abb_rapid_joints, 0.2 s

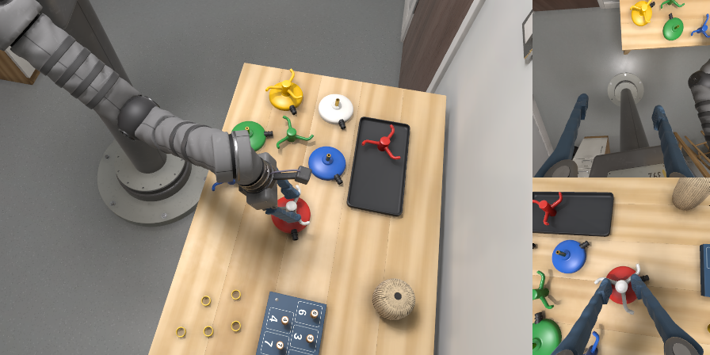R joints 37 11 29 86 138 130 99, 626 -482 59, 42 4 -91, 9 -100 0, 38. L joints 114 18 -83 115 -100 113 -140, 340 -4 327, 0 0 -100, -37 -93 0, 124. Camera 618 -812 874, -6 43 -90, 100 7 -3
T_ROB_R: MoveAbsJ [37.3,10.7,29.2,86.1,138.3,129.8,99.0], vmax, fine, tool0;
T_ROB_R: g_MoveTo 38.2;
T_ROB_L: MoveAbsJ [114.5,18.5,-83.4,115.3,-100.0,113.1,-140.0], vmax, fine, tool0;
T_ROB_L: g_MoveTo 124.0;

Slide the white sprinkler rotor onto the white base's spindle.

T_ROB_R: MoveAbsJ [37.3,10.7,29.1,86.1,138.3,129.9,99.0], vmax, fine, tool0;
T_ROB_R: g_MoveTo 12.2;
